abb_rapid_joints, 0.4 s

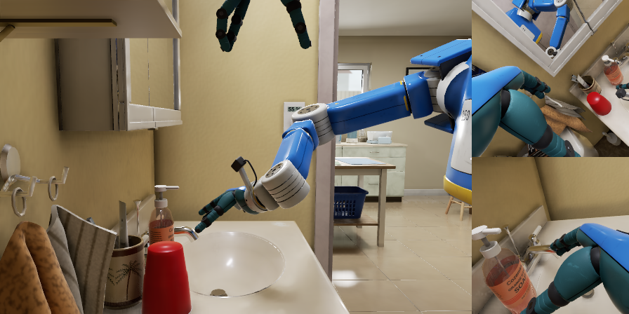R joints 71 28 -89 94 -162 104 6, 644 -59 125, 81 13 -57, 15 -99 0, 96, tips 15 -12 123, 21 106 124, 4 106 125. L joints 94 72 -49 119 86 -98 67, 492 151 464, 0 0 -100, -100 0 0, 96, tips 15 12 123, 21 -106 124, 4 -106 125. Torso joints 686. Camera 450 720 349, 15 -98 -10, -99 -15 0
T_ROB_R: MoveAbsJ [71.3,27.7,-88.6,93.8,-161.5,103.9,6.0], vmax, fine, tool0;
T_ROB_R: g_MoveTo 96.0;
T_ROB_R: Set_thumb [15.0,-12.1,123.1];
T_ROB_R: Set_index [21.2,105.7,124.2];
T_ROB_R: Set_middle [4.1,106.4,125.3];
T_ROB_L: MoveAbsJ [94.2,72.0,-48.5,118.8,86.5,-98.3,67.5], vmax, fine, tool0;
T_ROB_L: g_MoveTo 96.0;
T_ROB_L: Set_thumb [15.2,12.0,123.1];
T_ROB_L: Set_index [21.2,-105.6,124.2];
T_ROB_L: Set_middle [4.1,-106.2,125.3];
Set_torso [686.4];

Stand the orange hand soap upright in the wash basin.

T_ROB_R: MoveAbsJ [72.9,26.7,-90.0,90.3,-159.9,101.2,6.3], vmax, fine, tool0;
T_ROB_R: Set_thumb [15.0,-12.0,123.1];
T_ROB_R: Set_index [21.2,105.6,124.3];
T_ROB_R: Set_middle [4.0,106.3,125.3];
T_ROB_L: MoveAbsJ [94.1,72.1,-48.6,118.7,86.5,-98.2,67.4], vmax, fine, tool0;
T_ROB_L: Set_thumb [15.2,7.5,124.1];
T_ROB_L: Set_index [21.2,-103.1,124.8];
T_ROB_L: Set_middle [4.1,-104.7,125.3];
